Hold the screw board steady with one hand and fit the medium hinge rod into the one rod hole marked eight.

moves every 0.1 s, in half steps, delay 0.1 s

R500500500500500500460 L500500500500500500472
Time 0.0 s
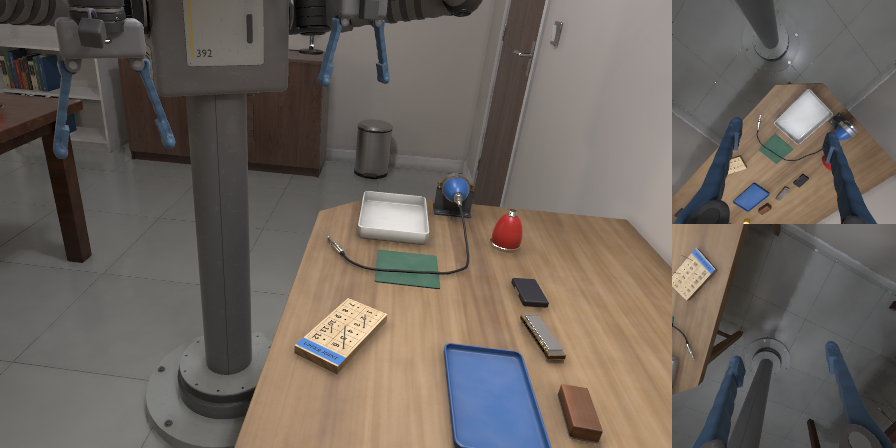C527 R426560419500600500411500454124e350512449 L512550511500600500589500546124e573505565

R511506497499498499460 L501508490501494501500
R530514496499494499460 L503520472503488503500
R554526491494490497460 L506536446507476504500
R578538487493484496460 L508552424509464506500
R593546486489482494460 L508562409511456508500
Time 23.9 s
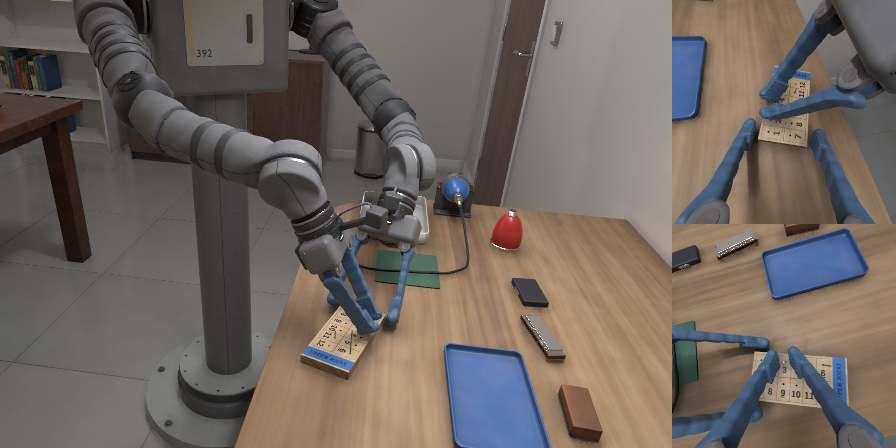C527 R520619403549586489478500402015e422553461 L517622414472574440409500542087e539575537

hold
hold
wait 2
R500498500
R500494500
R500490500
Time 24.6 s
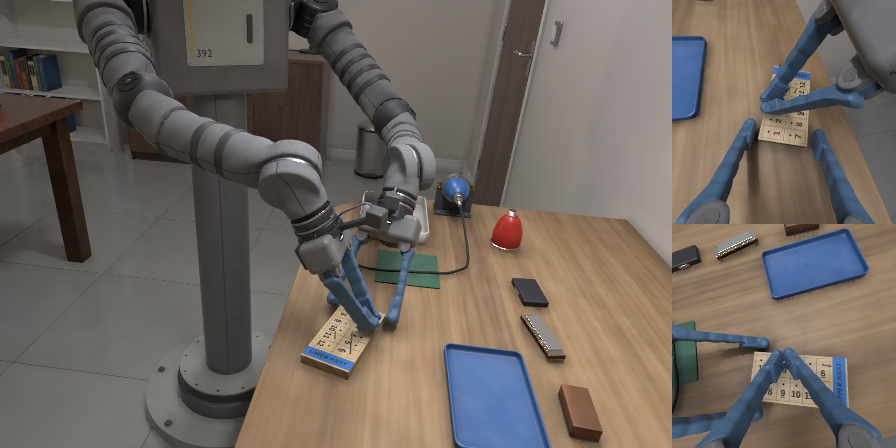C527 R520619403549586489478500402000e422553461 L517622414472574440409500542087e539575537

R500486500
R500482500
R500480500
R500482500
R500484500
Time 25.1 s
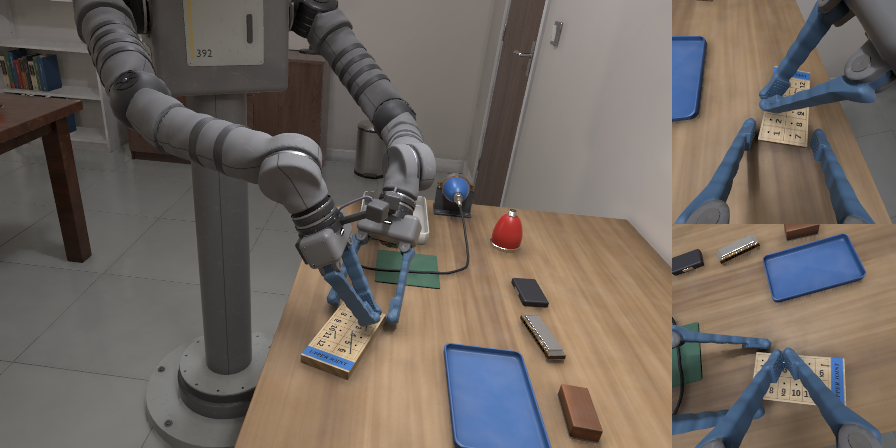C527 R520616403549586489478500402000e422552460 L517622414472574440409500542087e539575537

hold
hold
hold
hold
R494498509 L500500500500500500473
R487498518e462510485
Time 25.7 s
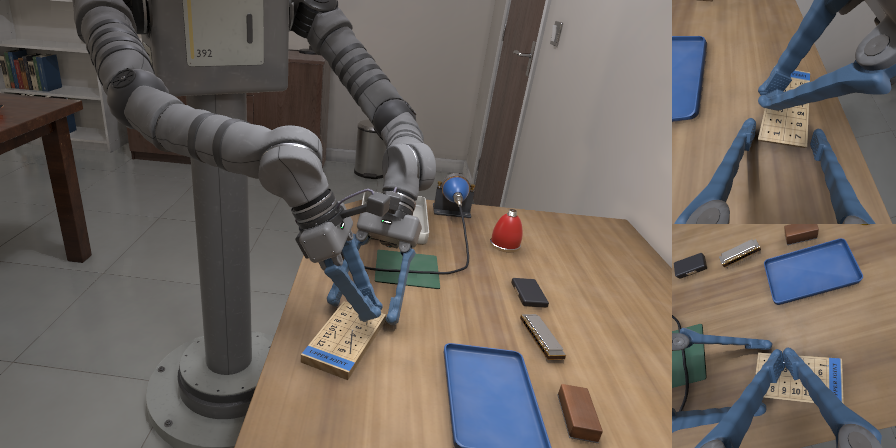C527 R520614403549586489478500402000e421552459 L517622414472574440409500542087e539575537

R476498533
R470500541
R473504541
R477506534
R486508523
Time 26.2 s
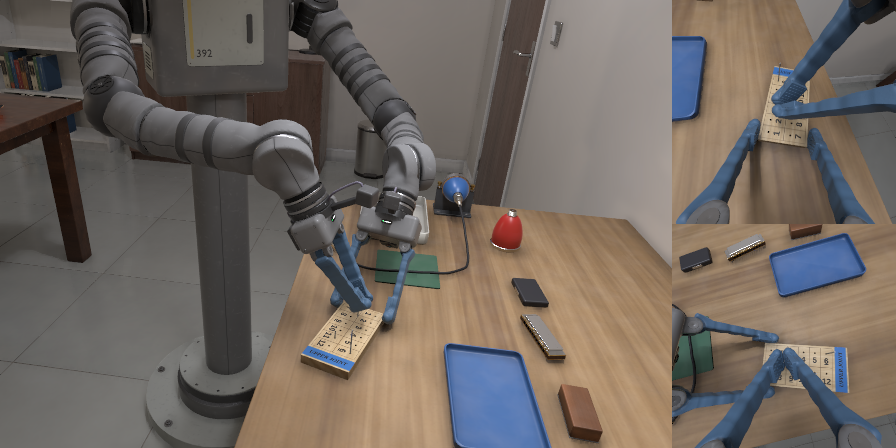C527 R516614409549586488478500403000e410556456 L517622414472574440409500542074e539575537

R493508510
R497508503
R499508501
hold
hold
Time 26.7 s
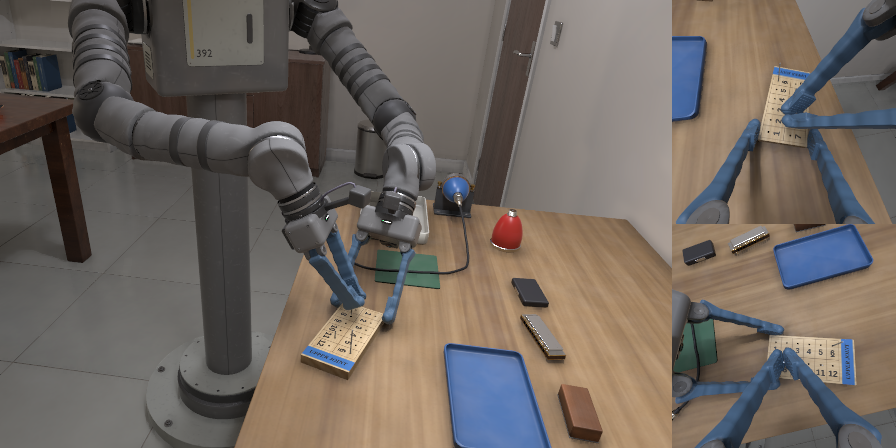C527 R515616411549586489478500402000e408557456 L517622414472574440409500542074e539575537

hold
hold
R501502499
hold
R500504500
R500504500
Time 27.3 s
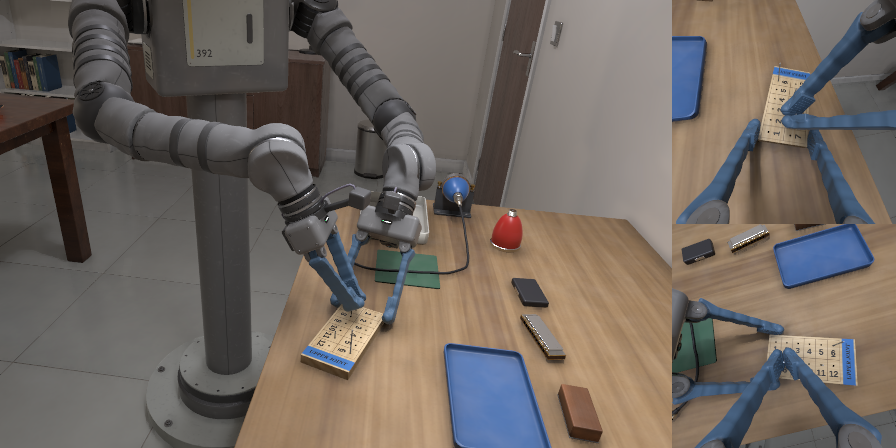C527 R515616411549586489478500402000e408557456 L517622414471574440409500542074e539575537

R500506500
hold
R500504500
hold
hold
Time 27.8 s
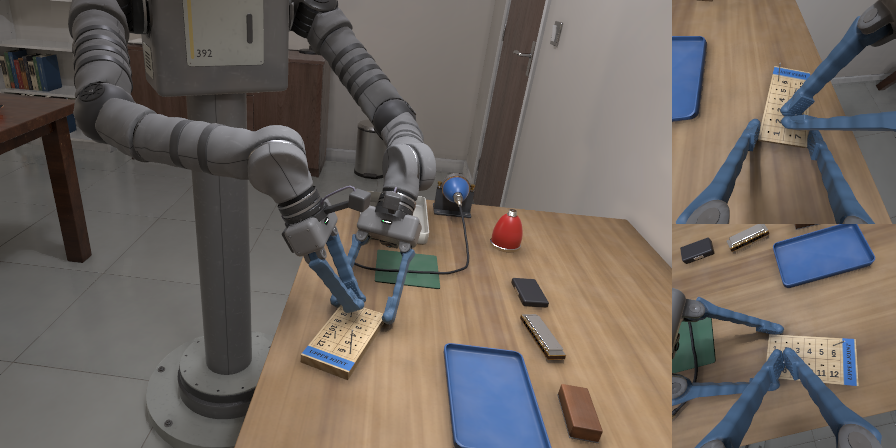C527 R515617411549586489478500402000e408557456 L517622414471574440409500542074e539575537

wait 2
R500502500
R500504500
R500506500
R500508500
R500508500
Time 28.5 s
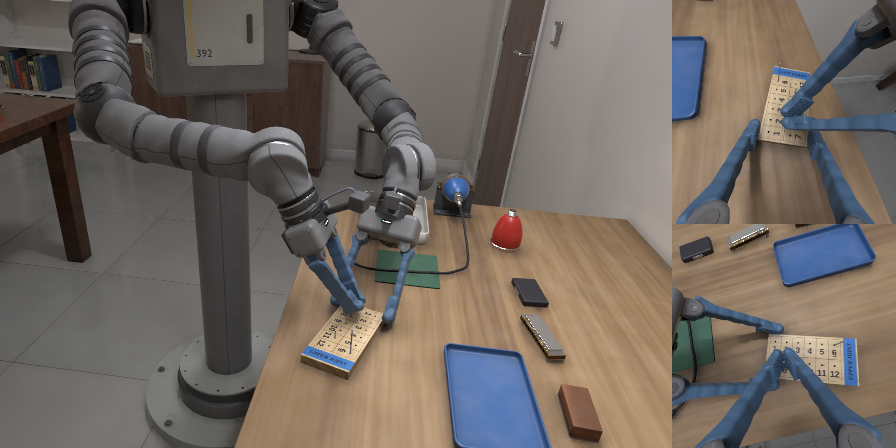C527 R515618411549586489478500402000e408558456 L517622414471574440409500542074e539575537

R500508500
R500506500
R500504500500500500510
R500502500500500500507
hold
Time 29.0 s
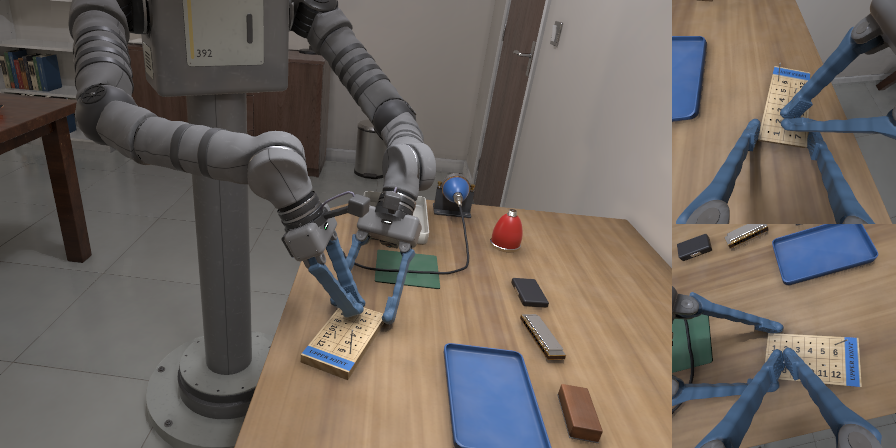C527 R515619411549586489478500402001e409558457 L517622414471574440409500542074e539575537

hold
hold
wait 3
R500492500 L500500500500500500522
R500482500
R500466500
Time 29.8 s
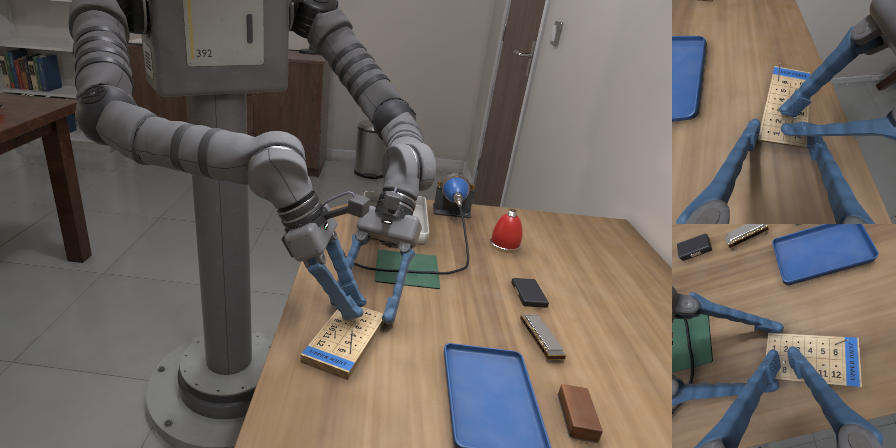C527 R515618411549586489478500402013e409558457 L517622414471574440409500542074e539575537

R500452500
R496438501
R492428503 L500498500
R483424503 L500490500
R477426506 L501478501
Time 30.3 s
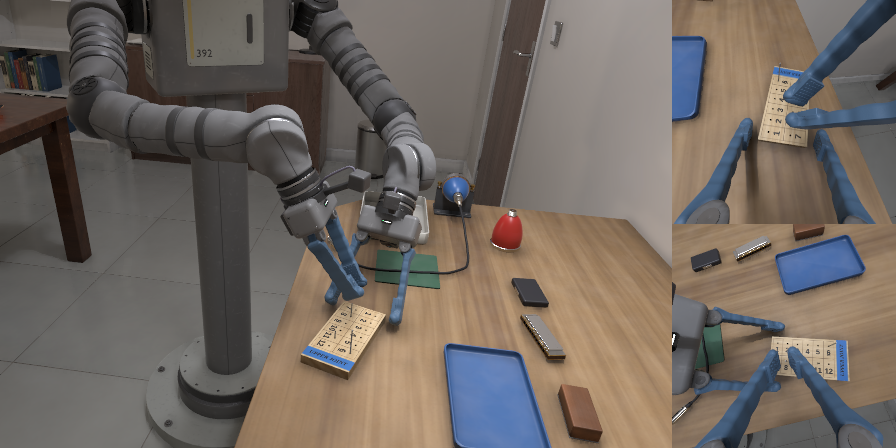C527 R514606411549586489478500402013e406554454 L517621414471574440409500542096e539575537

R467434507 L504456510
R463440509 L509436517
R460452509 L510422524
R465464507 L513420527
R472476506 L511430523
